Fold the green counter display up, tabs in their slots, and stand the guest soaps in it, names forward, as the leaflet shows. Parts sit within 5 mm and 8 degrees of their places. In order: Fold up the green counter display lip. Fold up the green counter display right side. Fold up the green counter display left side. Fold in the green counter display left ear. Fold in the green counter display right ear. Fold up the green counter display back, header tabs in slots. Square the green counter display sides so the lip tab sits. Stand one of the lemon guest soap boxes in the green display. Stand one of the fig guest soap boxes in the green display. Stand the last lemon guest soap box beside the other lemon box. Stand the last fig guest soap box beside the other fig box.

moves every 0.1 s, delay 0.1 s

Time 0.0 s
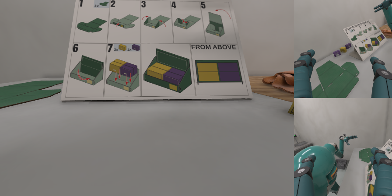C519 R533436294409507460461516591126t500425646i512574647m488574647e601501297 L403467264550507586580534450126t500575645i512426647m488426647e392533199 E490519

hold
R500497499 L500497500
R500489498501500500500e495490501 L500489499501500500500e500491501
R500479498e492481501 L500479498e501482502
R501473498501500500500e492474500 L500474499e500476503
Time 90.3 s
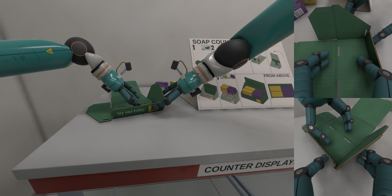C518 R512532336431565532536493593067t500457645i512543646m488540646e594444280 L490534343562574526529510405066t500542645i512459646m488459647e393500285 E507519

R497501503t500503501
R495501502
R494501501
R493501501
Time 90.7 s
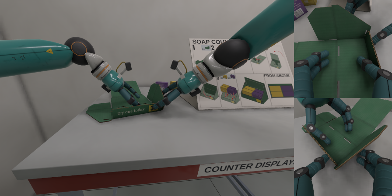C518 R511532336431565532536492593066t500458646i512542647m488540646e594444280 L490534343562574526529510405066t500542645i512459646m488459647e393500285 E507519

R492502501i500497500
R492502501
R493502501t500502500
R492501501
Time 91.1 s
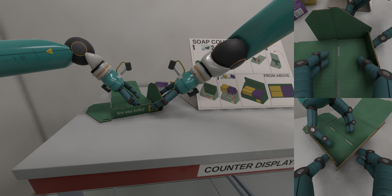C518 R510532336431565532536492593066t500458646i512542647m488540646e593444280 L490534343562574526529510405066t500542645i512459646m488459647e393500285 E507519

R492502501
R491501500
R492502500i500496500
Rt500501500i500495500 Lm500504500
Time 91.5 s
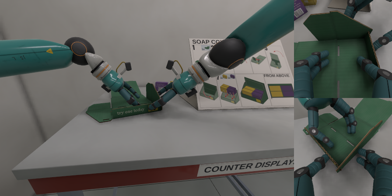C518 R508532335431565533537492593066t500458646i512543647m488540646e593445281 L490534343562574526529510405066t500542645i512459646m488459647e393500285 E507519

Ri500494500
hold
Ri500493500 Lt500503502
R497501501 Lm500504501
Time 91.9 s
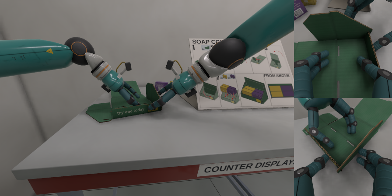C518 R508532335431565533537492592067t500458646i512543647m488540646e593445281 L490534343562574526529510405066t500542645i512459646m488459646e393500285 E507519

R504500499i500493500
R511497497i500492499 L501515500
R515493496500501502500 L501504501
R511482498502504505500t500499500i500499500 L499490502m500504501
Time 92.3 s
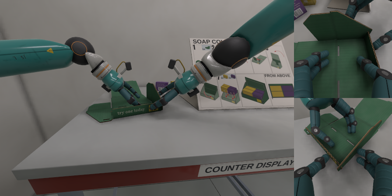C518 R510531334431564533537492593064t500459646i512539647m488540646e595444279 L490534342562574525528509404066t500542646i512459646m488459646e394500285 E507519

R502464499504508510500i500504501 L496475502t500503500
R491452502506511514500 L486466498499497499500t500499499m500499500
R482452510506512515500 L470472488496493496500t500498498
R475460520505513515500i500502500 L461483483490487492500m500497499
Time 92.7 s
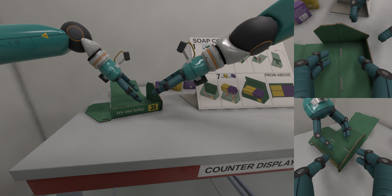C519 R511516334427553544547493588064t500458646i512539647m488540646e608448271 L487524342561575526530508405067t500545647i512459646m488462647e391495285 E507519

R467468529503513514500 L462489483485479487500
R462477535501512512500e477549521 L467493484481474484500t500499500
R459485538499512510500e463540526 L469495483479472483500m500499500
R459495540496512508500 L470497483479472483500
